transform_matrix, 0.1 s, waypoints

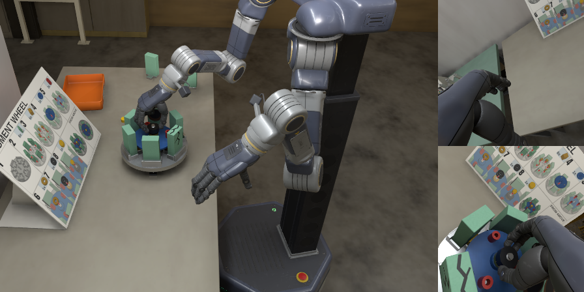R 456 -19 130, -1 0 -100, 100 6 -1, 30, tips 16 24 124, 24 68 125, 6 69 125, -10 40 64, -21 39 57. L 340 420 274, 0 0 -100, -100 0 0, 96, tips 15 12 123, 21 -106 124, 4 -106 125, -13 -107 122, -28 -104 102. Base. Camera 527 1099 987, -19 -74 -64, -98 22 4
right matrix: -0.063 0.998 -0.011 0.456 0.998 0.063 0.002 -0.019 0.003 -0.011 -1.000 0.130; gripper: 0.030; thumb: 0.016 0.024 0.124; index: 0.024 0.068 0.125; middle: 0.006 0.069 0.125; ring: -0.010 0.040 0.064; little: -0.021 0.039 0.057
left matrix: -0.001 -1.000 0.002 0.340 -1.000 0.001 -0.003 0.420 0.003 -0.002 -1.000 0.274; gripper: 0.096; thumb: 0.015 0.012 0.123; index: 0.021 -0.106 0.124; middle: 0.004 -0.106 0.125; ring: -0.013 -0.107 0.122; little: -0.028 -0.104 0.102
base: 0.000 0.000 0.000

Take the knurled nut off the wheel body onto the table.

right matrix: -0.625 0.780 -0.005 0.456 0.780 0.625 -0.002 -0.019 0.002 -0.005 -1.000 0.131; gripper: 0.016; thumb: 0.017 0.045 0.118; index: 0.022 0.058 0.122; middle: 0.006 0.059 0.122; ring: -0.010 0.040 0.061; little: -0.020 0.039 0.055
left matrix: 0.000 -1.000 -0.001 0.340 -1.000 0.000 0.001 0.420 -0.001 0.001 -1.000 0.274
